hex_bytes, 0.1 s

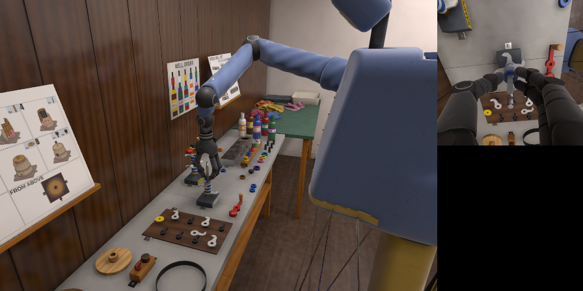R -59 592 1152, 1 100 1, 86 0 -51, 20, tips 0 -23 176, 15 19 178, -15 20 178. Base. Camera 736, 0 36 93, 100 1 0

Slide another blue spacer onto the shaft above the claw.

8027FF83E800800800F6C800800800800800800800800800800800800
